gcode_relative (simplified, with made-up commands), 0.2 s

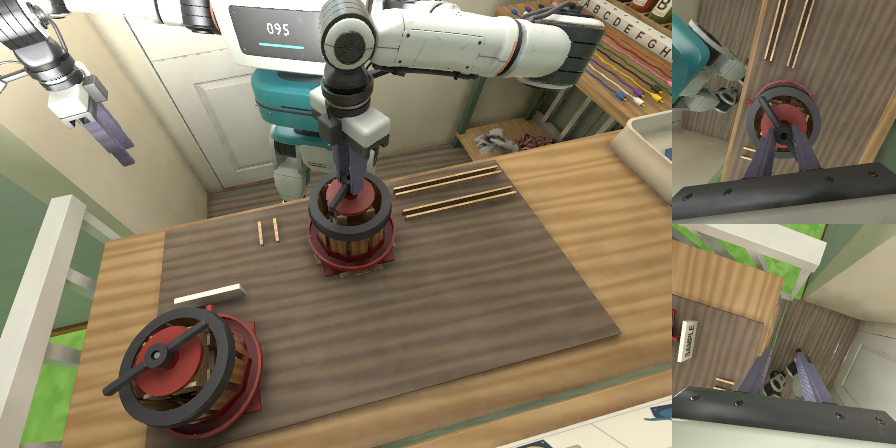R 398 -302 219, 0 0 -100, -79 -62 0, 46. L 379 204 233, 0 0 -100, 58 82 0, 29. Base. Camera 737 302 664, -51 -19 -84, -27 96 -5

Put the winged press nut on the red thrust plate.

T2 G91 G1 X0.0 Y0.0 Z0.0 A0.0 B0.0 C0.0 S44.3
